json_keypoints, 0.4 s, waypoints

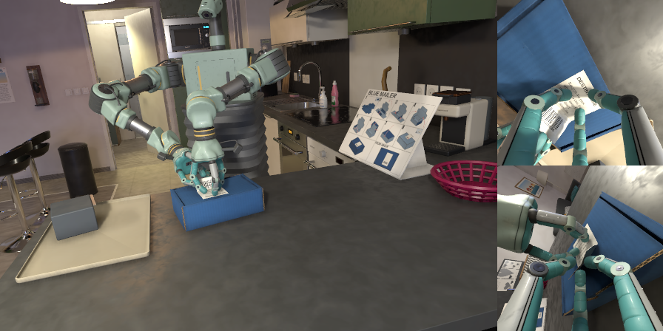R 550 49 101, 63 71 -33, -29 -18 -94, 15, tips 0 -16 147, 14 8 146, -13 8 147. L 612 97 90, 3 2 -100, 83 55 4, 30, tips 0 23 147, 20 -12 146, -20 -12 147. Base. Camera 1525 411 451, -93 -20 -30, -19 98 -9
{"right": {"points": [474.8, -36.0, 140.9, 555.1, 51.9, 117.7, 544.9, 45.4, 84.6], "thumb": [0.0, -15.8, 146.6], "index": [13.8, 7.9, 146.2], "middle": [-12.9, 7.9, 146.5]}, "left": {"points": [608.8, 94.9, 209.7, 633.3, 111.1, 90.7, 591.7, 83.7, 88.9], "thumb": [0.0, 22.8, 146.7], "index": [19.6, -11.7, 146.5], "middle": [-19.9, -12.0, 146.5]}, "base": [0.0, 0.0, 0.000]}

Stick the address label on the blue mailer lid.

{"right": {"points": [471.6, -71.7, 147.3, 551.9, 16.3, 124.2, 541.7, 9.7, 90.9], "thumb": [0.0, -16.1, 146.1], "index": [14.1, 7.4, 146.1], "middle": [-12.2, 7.7, 146.1]}, "left": {"points": [607.6, 94.3, 203.3, 635.4, 113.2, 84.4, 586.2, 81.0, 82.3], "thumb": [0.0, 23.0, 146.3], "index": [25.9, -15.4, 149.3], "middle": [-25.5, -15.8, 149.2]}, "base": [0.0, -0.1, 0.000]}
